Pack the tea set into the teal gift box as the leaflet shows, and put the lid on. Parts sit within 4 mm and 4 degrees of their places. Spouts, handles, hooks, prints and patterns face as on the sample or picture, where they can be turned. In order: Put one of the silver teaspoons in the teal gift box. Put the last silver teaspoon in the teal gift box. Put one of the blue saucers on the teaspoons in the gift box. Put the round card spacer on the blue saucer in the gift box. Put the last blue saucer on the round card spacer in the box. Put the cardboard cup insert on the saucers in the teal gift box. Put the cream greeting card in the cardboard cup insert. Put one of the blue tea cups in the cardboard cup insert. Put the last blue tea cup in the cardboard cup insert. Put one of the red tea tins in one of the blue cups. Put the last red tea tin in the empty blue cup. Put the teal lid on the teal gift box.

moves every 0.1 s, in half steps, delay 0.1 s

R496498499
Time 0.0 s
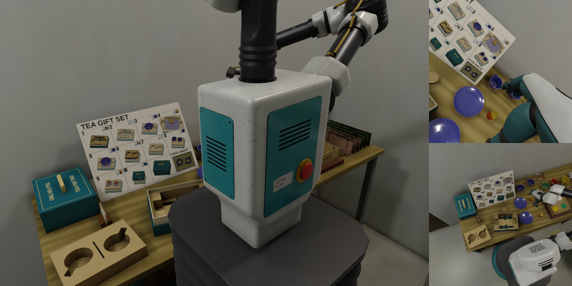C526 R510595498500600500437500577096t515488623i521606624m504606625r487607622l472604602e597514465

Rm500498500
Ri498500500m500481499r500489501l500498501
Ri496500500m500456485r500458494l502476507
Ri495500500m502446462r502437467l506446496
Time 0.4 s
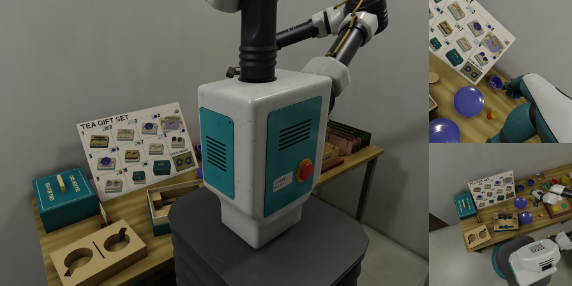C526 R510595498500600500437500577096t515488623i520606624m504593625r487598623l472602604e597514465

Rm502461457r503451448l507440468
Ri498500500m502484470r502479458l505463455
Rl501490466
Rm500499494l500501485
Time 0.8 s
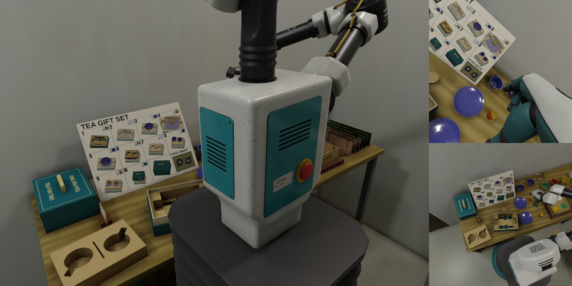C526 R510595498500600500437500577071t515488623i516605624m506544579r490539572l479537569e597514465

Rm500500496r500500498l501500496
R495498496r500500498l501500498
R489500488494502505500r500500498
R479504477487504511500r500500498l500501498
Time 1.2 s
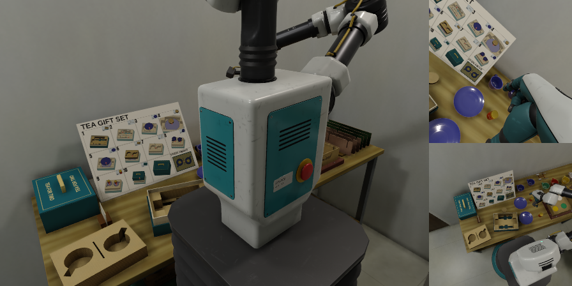C526 R510595498500600499437500577072t515488623i515606624m506544575r490539569l479538561e597514465

R468506468477506521500l500501499
R458506457467510528500
R448504448458514536500r500501499
R440496441449518541500
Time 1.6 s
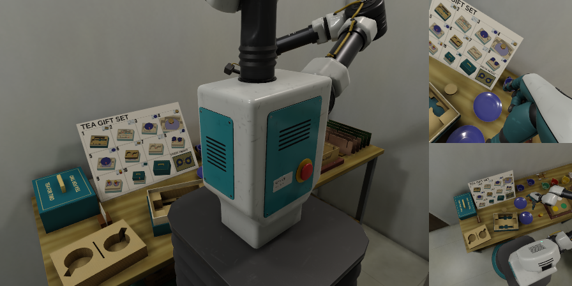C526 R503596490484597482441505580072t515488623i515606624m506544575r490539567l479539560e598518467

R434484441441522547500r500501499
R430470447433528553500
R433456458425534557500
R440446476418540560500
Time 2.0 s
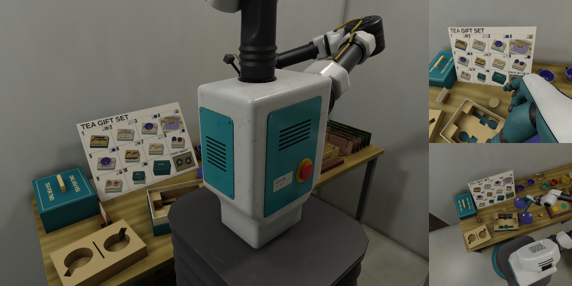C526 R489591478448570451451522584072t515488623i515606624m506544575r490540566l479539560e601530470

R450440500412546558500
R463440527409550557500
R478448554405554556500
R497466576403558553500
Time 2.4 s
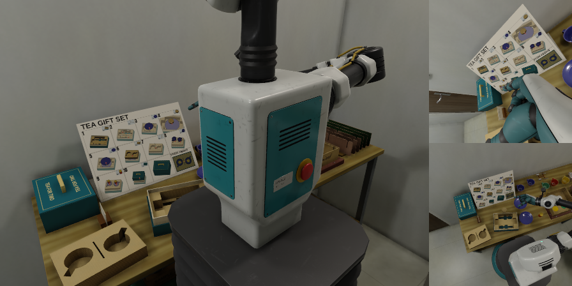C526 R479577480414507450462555574072t515488623i515606624m506544575r490540566l479539560e606550471

R517488594401562548500
R533514601402562545500
R546544601405560539500e515596454
R558572596406560535500e513594449
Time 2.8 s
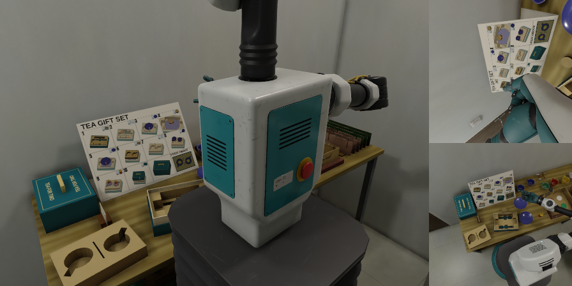C526 R484575501409458504463584540072t515488623i515606624m506544575r490540566l479539560e610570466

R562592580411556528500e509582448
R565602563416552524500
R563612543423548521500
R557608525432542518500e504552451
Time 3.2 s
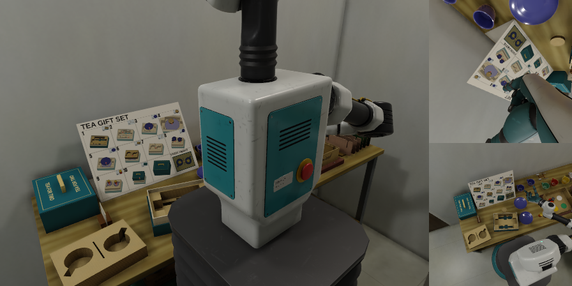C526 R499595519431462562453588501072t515488623i515606624m506544575r490540566l479539560e612587455

R551602513440536512500e502544457
R541586501450530508500e500530463
R531570494460524507500
R521552493470518504500
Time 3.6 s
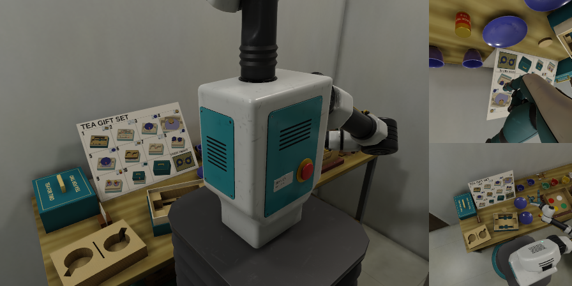C526 R510616522452487587443579480072t515488623i515606624m506544575r490540566l479539560e613596446

R509528496482510503500
R501510498
hold
R496498499
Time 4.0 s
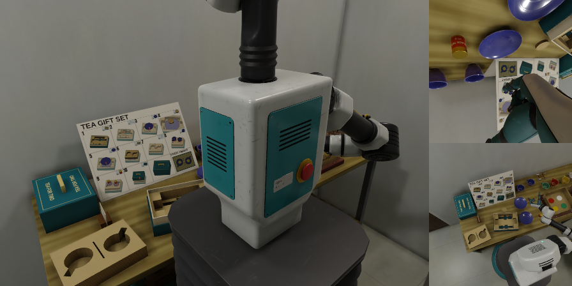C526 R513622522458496591439575475072t515488623i515606624m506544575r490540566l479539560e613599442

hold
hold
R496498501
R500500508498504499500
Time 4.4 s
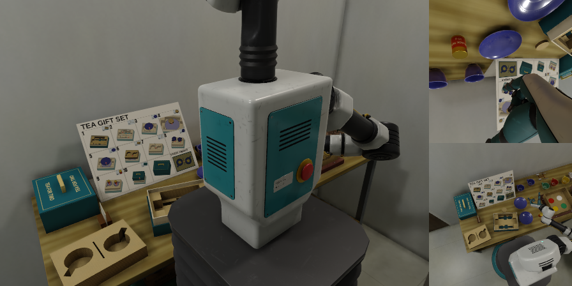C526 R513622522458496591439576475072t515488623i515606624m506544575r490540566l479539560e613598443

R507504521494510500500
R514508537489516503500
R522510554486522506500
R531512567483530508500
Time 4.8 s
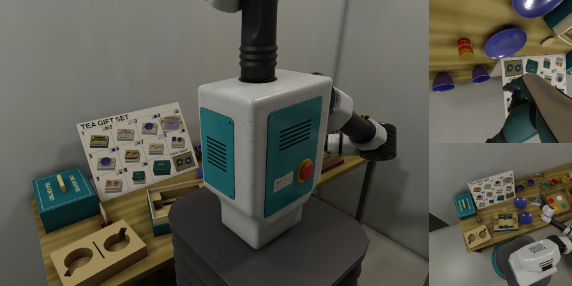C526 R516623527465500594436573476072t515488623i515606624m506544575r490540566l479539560e612599444

R539514576478536510500
R545516582473542515500
R552518586470546518500
R553518584467550522500
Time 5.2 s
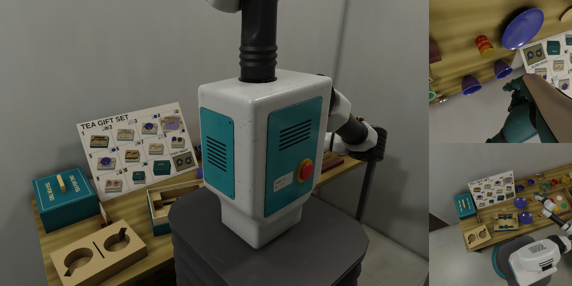C526 R526627543490515598425564483072t515488623i515606624m506544575r490540566l479539560e607602448

R552516580464550525500
R546514572460552530500
R540514564457550533500
R531512553456548535500
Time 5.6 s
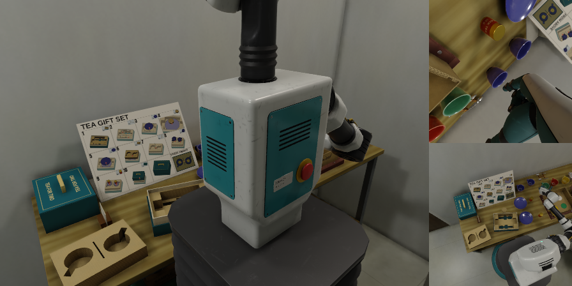C526 R538632559519541589411545498072t515488623i515606624m506544575r490540566l479539560e599606455

R521508543456546535500
R508504531456542537500
R498498522458536538500
R489492516460532536500
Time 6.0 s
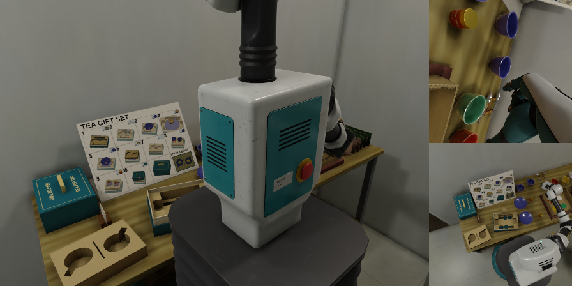C526 R542636567528572563404523517072t515488623i515606624m506544575r490540566l479539560e589607464

R483488510463526533500
R478484504466522530500
R477482502469518527500
R478482498475512522500
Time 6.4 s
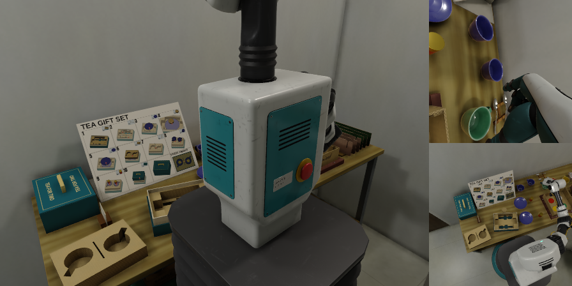C526 R538635568518591538405507530072t515488623i515606624m506544575r490540566l479539560e581604471

R482484497480508517500
R487486496488506511500
R492490498494504507500
R497494497
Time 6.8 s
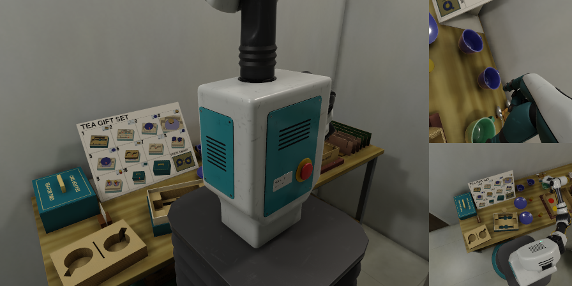C526 R534633568510596525406500535072t515488623i515606624m506544575r490540566l479539560e577602475

hold
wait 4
R499494496
R500492494
hold
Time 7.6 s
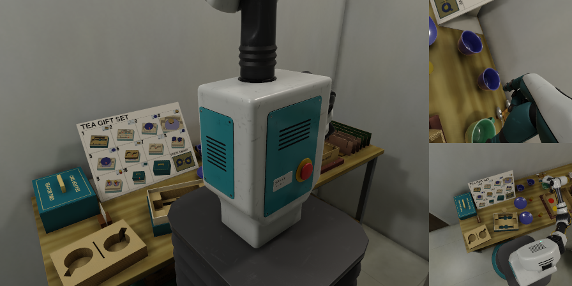C526 R534632568509596525407500536072t515488623i515606624m506544575r490540566l479539560e576602475

hold
hold
hold
B499497502
B497494505
